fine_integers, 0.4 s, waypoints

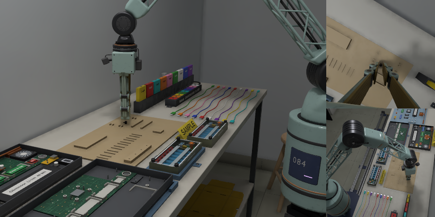R 622 -486 872, 0 0 -100, -66 -76 0, 17. Base. Camera 1403 696 1299, -61 -74 -28, -78 63 2
62229,-48563,87222,-29427,10986,42,1669,0,0,0

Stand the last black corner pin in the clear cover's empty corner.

62164,-48503,85103,-29330,11352,24,1667,-6,-7,0
